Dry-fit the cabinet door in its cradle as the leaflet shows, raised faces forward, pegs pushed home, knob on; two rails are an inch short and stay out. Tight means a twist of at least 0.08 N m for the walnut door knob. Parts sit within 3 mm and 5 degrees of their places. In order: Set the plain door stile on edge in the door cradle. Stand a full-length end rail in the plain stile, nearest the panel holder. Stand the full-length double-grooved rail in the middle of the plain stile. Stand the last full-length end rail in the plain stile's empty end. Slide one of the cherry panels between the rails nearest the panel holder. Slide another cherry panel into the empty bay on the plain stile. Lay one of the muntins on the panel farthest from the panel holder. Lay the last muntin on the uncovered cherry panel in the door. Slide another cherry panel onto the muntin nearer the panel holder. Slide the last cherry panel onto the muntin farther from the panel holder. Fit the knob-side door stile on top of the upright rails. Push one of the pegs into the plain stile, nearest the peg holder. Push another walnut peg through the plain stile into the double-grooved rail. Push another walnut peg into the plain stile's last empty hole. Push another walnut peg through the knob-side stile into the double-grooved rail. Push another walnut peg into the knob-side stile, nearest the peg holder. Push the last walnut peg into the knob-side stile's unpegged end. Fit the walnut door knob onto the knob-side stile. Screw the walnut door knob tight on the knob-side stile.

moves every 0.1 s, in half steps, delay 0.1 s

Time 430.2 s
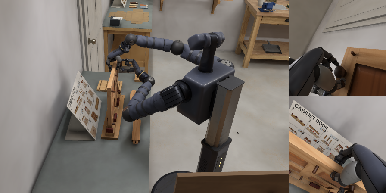C534 R461726662500600500400500502018t515529625i524561625m506561625r490543556l478541551e562694680 L472729680400496503495583444024t515480624i515427625m507456570r490460561l479460556e493761589

L500502502590504497500r500500502l500500502e543504553
L502498502590504497500m500500502r500500502
L502498500586504497500r500500502
L500500500574502497500r500500502l500500501
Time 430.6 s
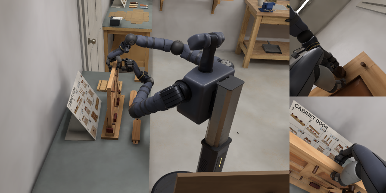C534 R461726662500600500400500502018t515529625i524561625m506561625r490543556l478541551e562694680 L472729680400496503496600508024t515480624i515426625m506457573r490460564l478460558e503761601

L500500500556502497500m500500501r500500502
L502498500532500498500r500500502
L500500500l501500501
L500500500500500500500
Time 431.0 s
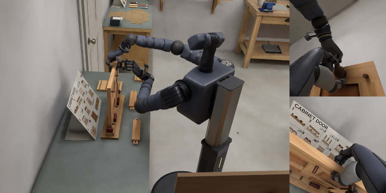C534 R461726662500600500400500502018t515529625i524561625m506561625r490543556l478541551e562694680 L472729680400496503497594535024t515480624i515426625m506457574r490460566l478460559e508759608

hold
L500500500t500496500i500505500
Lt500495500
L500500500496500501500i500505500
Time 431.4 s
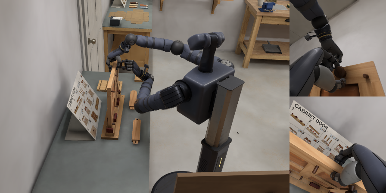C534 R461726662500600500400500502018t515529625i524561625m506561625r490543556l478541551e562694680 L472729680400496503497594534019t515477624i515429626m506457574r490460566l479460560e508760607

L500500500478500501500t500496500i500506500
L500500500456498502500t500501500
L498500500432496503500t500499500i500502500
L500500500414496503500t500495499i501506498m500500499r500500499l500500499e448508436
